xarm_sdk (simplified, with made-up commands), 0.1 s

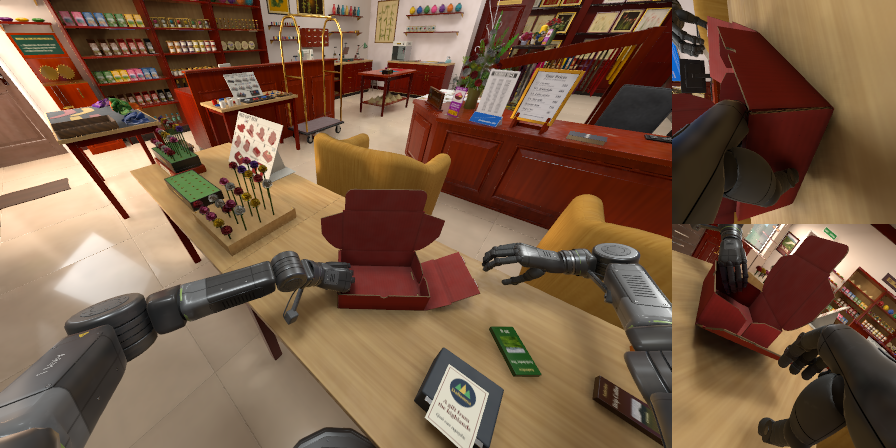R 503 -439 887, 18 48 -86, 29 81 51, 57, tips 15 11 124, 21 82 125, 4 83 125, -13 83 121, -28 85 109. L 509 5 828, 63 -6 -77, 15 99 4, 4, tips 14 -38 124, 22 -57 125, 4 -56 123, -12 -53 121, -27 -55 109. Base. Head 2 38. Camera 97 0 1399, 77 2 -64, 3 -100 0
right.set_servo_cartesian([503.0, -439.3, 886.5, 149.1, 0.1, 160.1])
right.set_gripper_position(507)
right.move_thumb(15.0, 10.6, 124.2)
right.move_index(20.9, 82.3, 125.1)
right.move_middle(3.7, 83.3, 125.4)
right.move_ring(-12.5, 83.4, 121.4)
right.move_little(-28.1, 85.3, 109.2)
left.set_servo_cartesian([509.3, 4.6, 828.5, 177.1, 39.3, 169.6])
left.set_gripper_position(32)
left.move_thumb(14.2, -37.8, 123.8)
left.move_index(21.8, -57.1, 124.8)
left.move_middle(4.5, -55.7, 123.4)
left.move_ring(-12.0, -53.4, 121.0)
left.move_little(-26.9, -55.0, 109.2)
base.move(0.0, 0.0, 0.0)
head.move(1.7, 37.7)

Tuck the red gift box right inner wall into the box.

right.set_servo_cartesian([499.5, -438.0, 881.9, 149.2, 0.0, 160.1])
right.set_gripper_position(459)
right.move_thumb(15.0, 14.6, 124.2)
right.move_index(20.9, 78.9, 125.1)
right.move_middle(3.7, 79.8, 125.4)
right.move_ring(-12.6, 79.9, 121.4)
right.move_little(-27.1, 81.8, 109.2)
left.set_servo_cartesian([508.3, 5.8, 824.7, 177.0, 38.9, 169.4])
left.set_gripper_position(0)
left.move_thumb(15.2, -65.7, 110.8)
left.move_index(19.5, -39.8, 116.8)
left.move_middle(4.7, -50.5, 121.3)
left.move_ring(-11.7, -48.1, 118.5)
left.move_little(-26.9, -55.6, 109.1)
